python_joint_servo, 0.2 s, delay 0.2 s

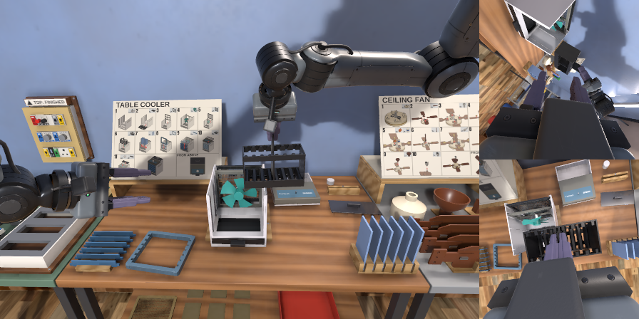R joints 20 23 -62 111 -7 -104 100, 401 -93 358, 39 -31 -87, -57 -82 3, 3. L joints 16 54 -45 77 -49 41 114, 404 246 323, 14 -92 -35, 33 -29 90, 44. Torso joints 772. Base. Camera -100 330 608, 76 -48 -44, -55 -83 -3
right.servo_j([0.341, 0.405, -1.080, 1.937, -0.116, -1.821, 1.751])
right.gripper.move(0.003)
left.servo_j([0.276, 0.947, -0.778, 1.346, -0.861, 0.714, 1.991])
left.gripper.move(0.044)
torso.move(0.772)
base.move(0.000, 0.000, 0.000)

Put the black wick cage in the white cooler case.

right.servo_j([0.473, 0.193, -1.060, 1.624, -0.118, -1.764, 1.697])
right.gripper.move(0.000)
